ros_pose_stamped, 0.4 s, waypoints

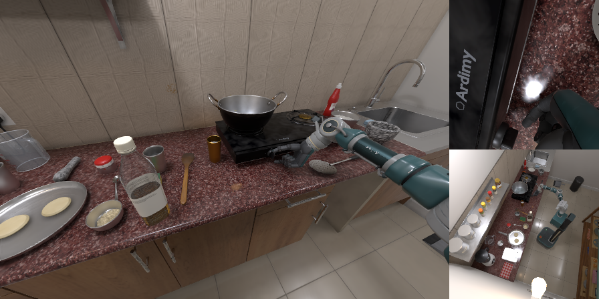R 651 -199 905, 12 95 -30, 13 -31 -94, 33, tips 15 14 125, 15 80 125, 6 44 75, -10 40 66, -21 39 59. Base. Head 2 35. Camera 142 -1 1294, 82 3 -58, 4 -100 0
pose: {position: {x: 0.6513, y: -0.1991, z: 0.9047}, orientation: {x: -0.805, y: -0.018, z: -0.085, w: 0.587}}
gripper: {position: 0.0329}
thumb: {thumb_x: 0.0150, thumb_y: 0.0138, thumb_z: 0.1245}
index: {index_x: 0.0147, index_y: 0.0796, index_z: 0.1253}
middle: {middle_x: 0.0061, middle_y: 0.0436, middle_z: 0.0747}
ring: {ring_x: -0.0098, ring_y: 0.0402, ring_z: 0.0664}
little: {little_x: -0.0213, little_y: 0.0387, little_z: 0.0593}
base: {forward: 0.0000, left: 0.0000, turn_left: 0.000}
head: {pan: 0.040, tilt: 0.611}

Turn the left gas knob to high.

pose: {position: {x: 0.6407, y: -0.2002, z: 0.9102}, orientation: {x: -0.740, y: 0.181, z: -0.184, w: 0.621}}
gripper: {position: 0.0325}
thumb: {thumb_x: 0.0151, thumb_y: 0.0136, thumb_z: 0.1245}
middle: {middle_x: 0.0062, middle_y: 0.0437, middle_z: 0.0748}
ring: {ring_x: -0.0106, ring_y: 0.0403, ring_z: 0.0659}
little: {little_x: -0.0210, little_y: 0.0387, little_z: 0.0592}
base: {forward: -0.0001, left: 0.0000, turn_left: 0.000}
